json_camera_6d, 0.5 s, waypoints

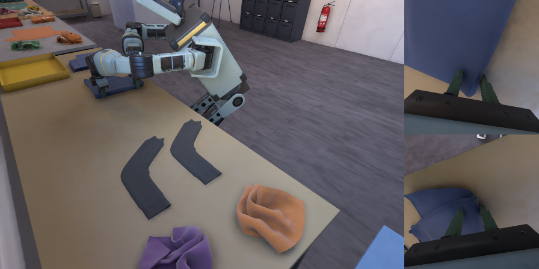R -391 -297 1371, -18 63 75, 59 68 -43, 38. L -555 -228 1281, -17 63 76, 60 68 -42, 38. Base. Camera 626, 0 -79 -61
{"right": {"position": [-0.391, -0.297, 1.371], "rotation": [0.787, -0.369, 0.494, 0.591, 0.680, -0.434], "gripper": 0.038}, "left": {"position": [-0.555, -0.228, 1.281], "rotation": [0.778, -0.383, 0.497, 0.603, 0.675, -0.424], "gripper": 0.038}, "base": [0.000, 0.000, 0.000]}

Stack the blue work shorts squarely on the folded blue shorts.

{"right": {"position": [-0.396, -0.299, 1.377], "rotation": [0.786, -0.375, 0.492, 0.572, 0.743, -0.347], "gripper": 0.023}, "left": {"position": [-0.559, -0.230, 1.286], "rotation": [0.779, -0.382, 0.496, 0.581, 0.739, -0.343], "gripper": 0.023}, "base": [0.000, 0.000, 0.000]}
